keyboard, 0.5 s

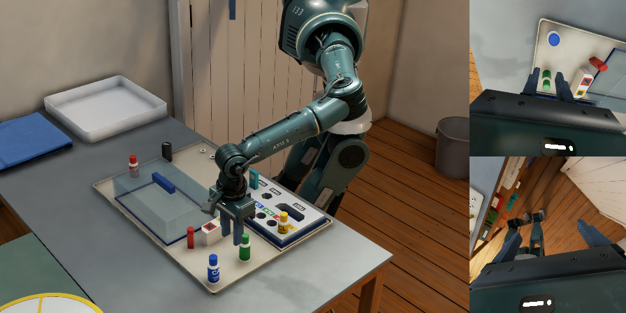R -7 635 2005, 0 100 0, -3 0 100, 110. L -3 871 1054, 0 100 1, -65 -1 76, 32. Base. Camera 985, 0 53 85, 100 0 0

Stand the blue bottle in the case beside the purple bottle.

L> a38 f8 s33
